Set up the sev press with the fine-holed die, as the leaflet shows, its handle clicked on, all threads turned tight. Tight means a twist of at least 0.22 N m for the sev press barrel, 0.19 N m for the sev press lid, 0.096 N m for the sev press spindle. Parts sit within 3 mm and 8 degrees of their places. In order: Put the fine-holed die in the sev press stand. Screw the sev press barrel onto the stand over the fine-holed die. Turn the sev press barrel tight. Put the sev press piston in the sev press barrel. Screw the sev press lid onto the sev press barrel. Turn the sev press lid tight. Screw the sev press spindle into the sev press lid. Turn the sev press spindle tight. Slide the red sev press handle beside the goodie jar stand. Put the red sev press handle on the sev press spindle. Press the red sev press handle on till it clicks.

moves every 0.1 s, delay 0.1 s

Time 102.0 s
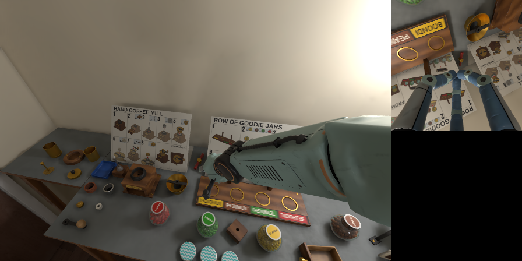C540 R510626345483583554448446567003t500491647i508505646m491505646e546516251

B504507499
hold
hold
hold
hold
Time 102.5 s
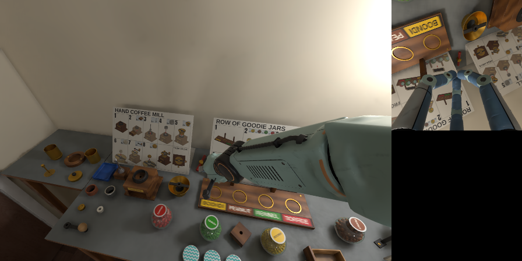C540 R510626345483583554449446567003t500491647i508505646m491505646e544516252

hold
hold
hold
R498504508497500499500
R495509518493500497500
R492514526485500495500
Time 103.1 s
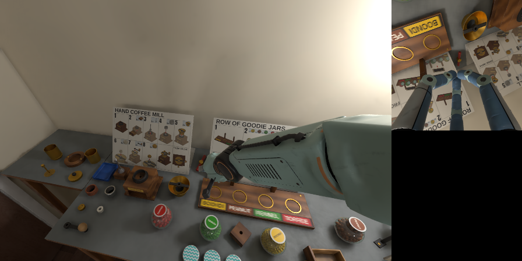C540 R510627347484584552448448568003t500491647i508505646m491505646e544517254

R490516530479499494500
R487521535479499494500
R486526540485499495500
R486530542497499497500
R487532541507500498500
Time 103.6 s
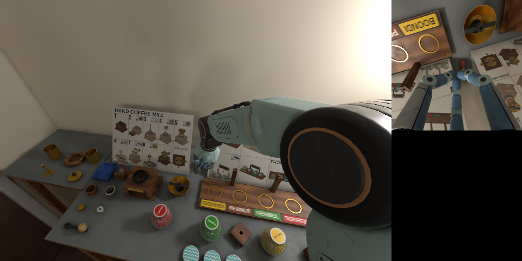C540 R504637363493597523443477579003t500491647i508505646m491505646e535532279

R489530533514500498500
R492527525516500498500
R494522516512500500500
R496517508507500500500
R498509503504499500500
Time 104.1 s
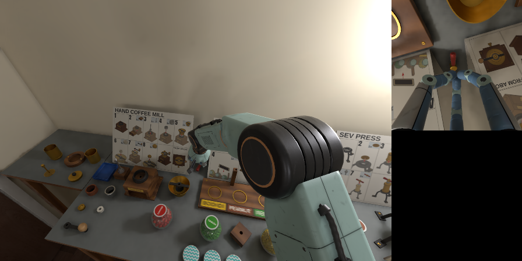C540 R499653380496592539442466574003t500491647i508505646m491505646e528545290

hold
hold
hold
hold
R501503501
R502507502500501499500
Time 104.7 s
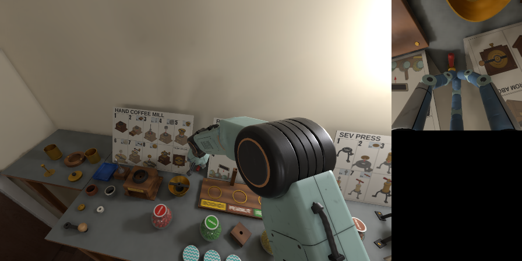C540 R498655381495591542442463572003t500491647i508505646m491505646e528546291

R503511504
R503514505501500499500
R504516506501500499500
R504517505
R503516503500500499500
